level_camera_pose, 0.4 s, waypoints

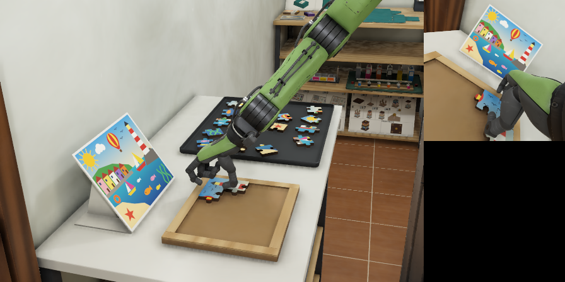R -16 592 1065, -3 100 -3, -96 -2 29, 31, tips 15 15 108, 16 79 108, 6 43 74, -10 40 66. Base. Camera 623, -1 40 91, 100 3 0
R496648516497600497404498529031t500500500i500500500m500500500r500500500 B500500500

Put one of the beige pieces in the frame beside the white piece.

R504646522497600501401497515031i500499500r500501499
